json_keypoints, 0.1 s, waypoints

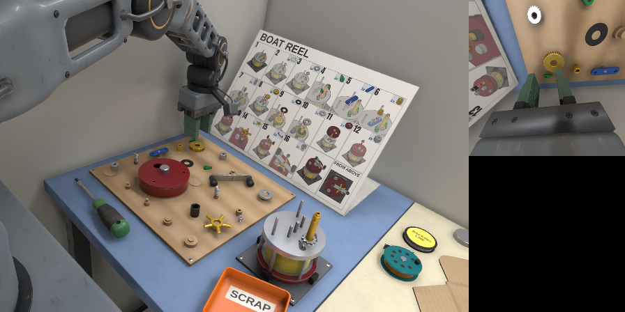R 628 246 42, 0 0 -100, -100 -5 0, 32. Base. Camera 58 -277 455, 70 49 -52, 64 -75 15
{"arm": {"points": [628.2, 245.0, 162.0, 654.2, 247.0, 42.0, 602.5, 244.2, 42.0]}, "base": [0.0, 0.0, 0.000]}

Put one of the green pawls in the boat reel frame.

{"arm": {"points": [628.1, 241.3, 166.3, 653.4, 254.0, 46.8, 601.6, 251.2, 46.8]}, "base": [-0.1, 0.0, 0.001]}
